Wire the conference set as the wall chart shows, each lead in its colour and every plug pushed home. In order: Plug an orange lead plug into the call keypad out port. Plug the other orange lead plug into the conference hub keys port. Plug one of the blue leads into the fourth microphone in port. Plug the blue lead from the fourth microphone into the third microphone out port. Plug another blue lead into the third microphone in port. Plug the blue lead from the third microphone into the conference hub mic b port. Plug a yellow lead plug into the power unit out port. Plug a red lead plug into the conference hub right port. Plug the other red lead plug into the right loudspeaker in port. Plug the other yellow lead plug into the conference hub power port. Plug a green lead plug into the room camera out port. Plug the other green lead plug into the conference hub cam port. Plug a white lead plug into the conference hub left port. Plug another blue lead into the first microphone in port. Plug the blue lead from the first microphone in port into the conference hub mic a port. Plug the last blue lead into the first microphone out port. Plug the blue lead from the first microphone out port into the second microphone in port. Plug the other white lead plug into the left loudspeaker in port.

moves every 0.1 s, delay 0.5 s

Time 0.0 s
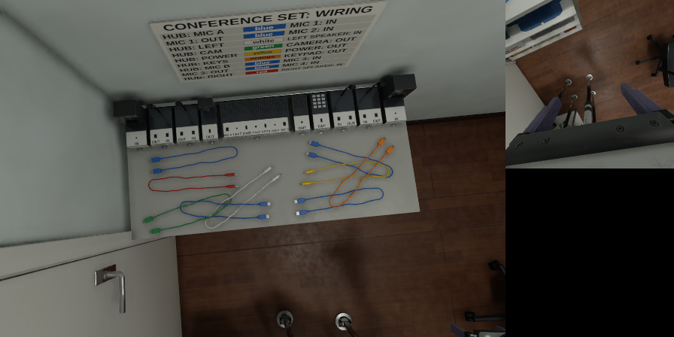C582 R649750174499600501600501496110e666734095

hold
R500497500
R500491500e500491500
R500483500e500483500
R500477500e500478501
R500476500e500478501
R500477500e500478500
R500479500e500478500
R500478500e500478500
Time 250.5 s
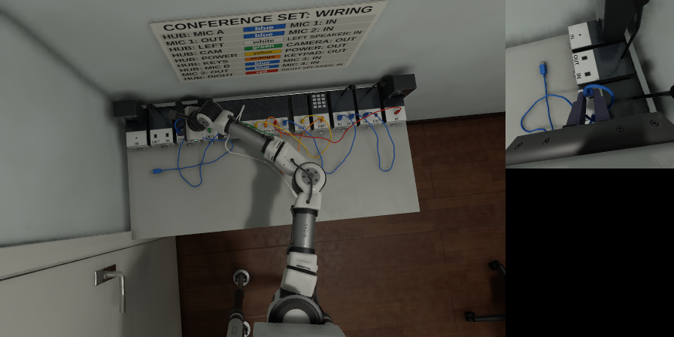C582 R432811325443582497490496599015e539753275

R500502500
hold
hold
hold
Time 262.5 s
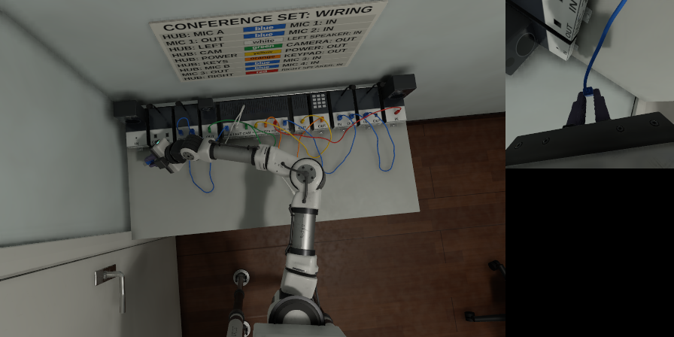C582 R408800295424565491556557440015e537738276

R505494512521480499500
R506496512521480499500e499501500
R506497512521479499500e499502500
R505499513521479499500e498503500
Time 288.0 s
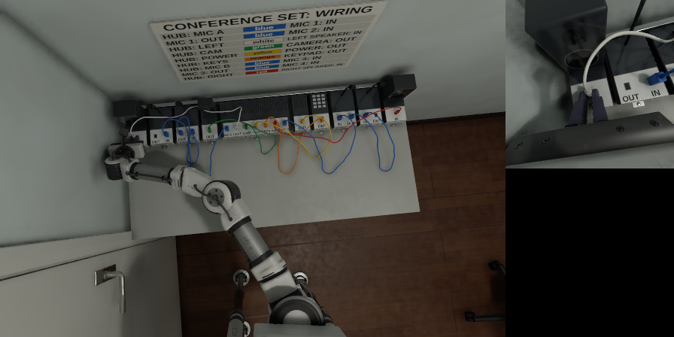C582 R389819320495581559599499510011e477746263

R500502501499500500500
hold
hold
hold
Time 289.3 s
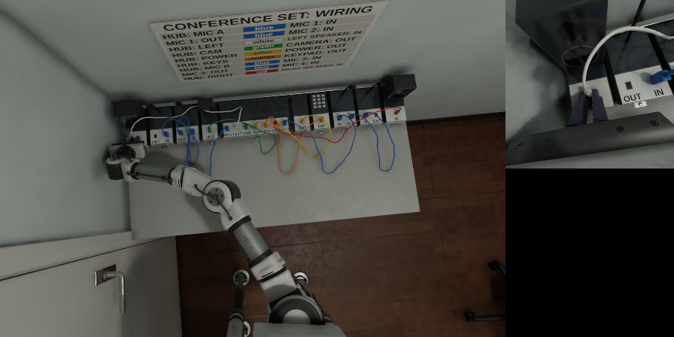C582 R389820320495581558599499510010e477748263

R500497497
R500492494
R501485491
R502478488
R502470486e507478506
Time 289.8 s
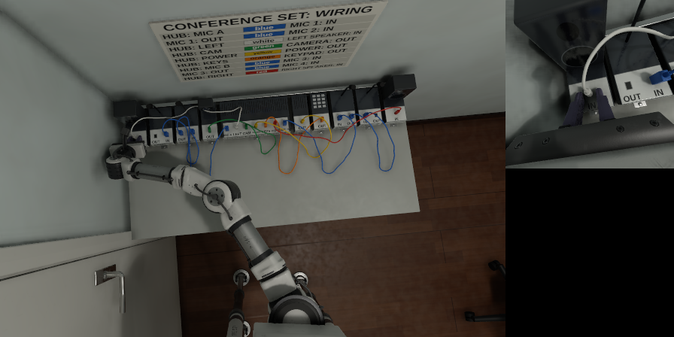C582 R389821320495582558599499510023e477748263

R504465483
R511464480500500499500
R519469477500500499537
R530478473e531476512
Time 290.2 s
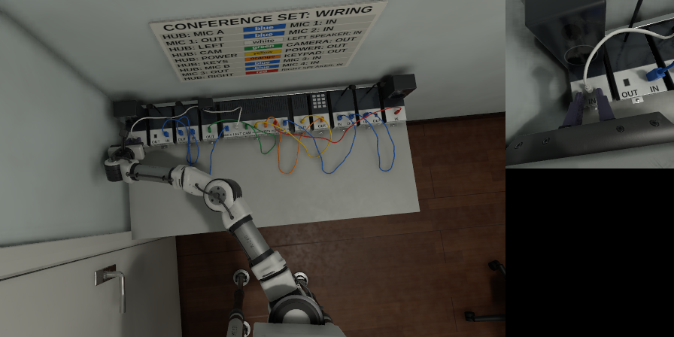C582 R389817318495582558599499510023e478745264

R538486468
R543491466
R544495465e536486509
R544497465e532486506
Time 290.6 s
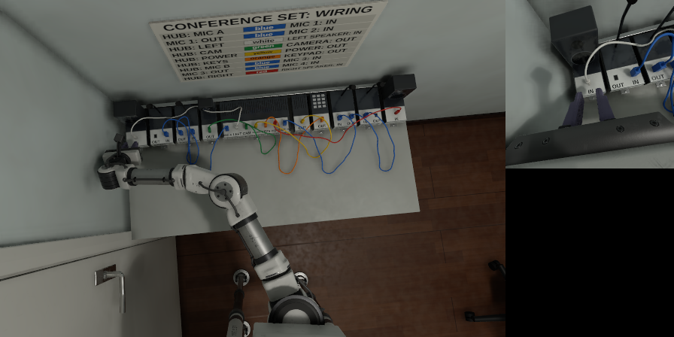C582 R393801309495581558599499511023e486733269

R542498466e531489505
R539499469e526492503
R532499475500500499500e521493502
R522500483
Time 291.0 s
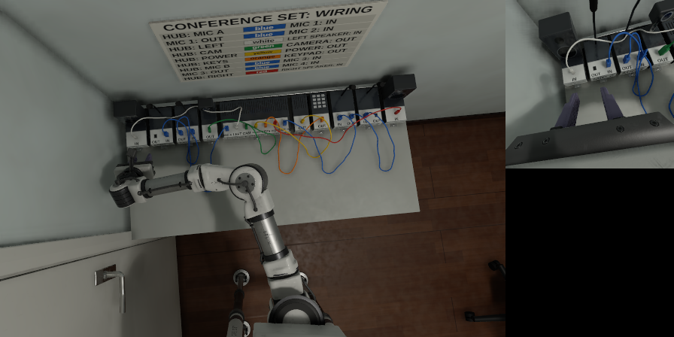C582 R409795295494581558599500511055e502726273

R512500491
R505501496
hold
hold
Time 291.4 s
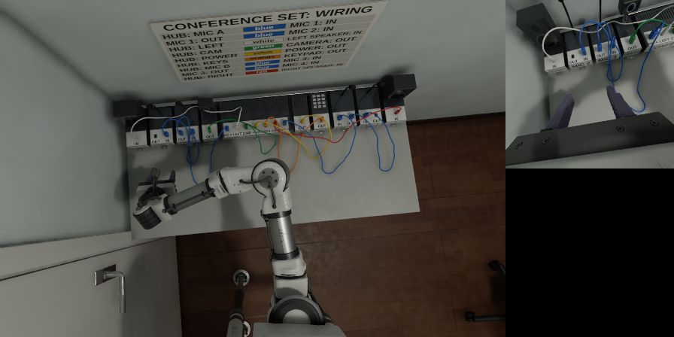C582 R424793282494581558599500511060e512722275

hold
hold
hold
hold
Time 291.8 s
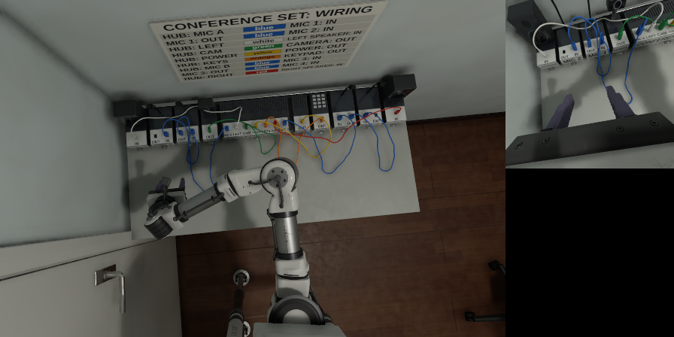C582 R431793277494581558599499511060e516721275

hold
hold
hold
hold
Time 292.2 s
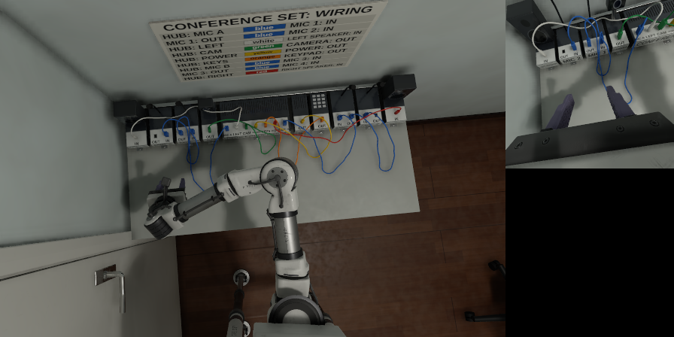C582 R431793277495581558599499511060e516721275

hold
hold
hold
hold
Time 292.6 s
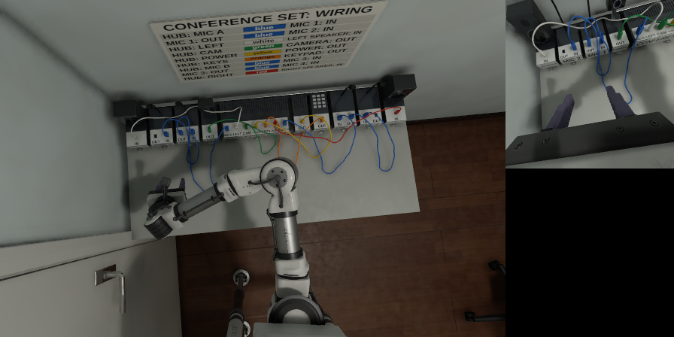C582 R431793277495581558599499511060e516721275

done
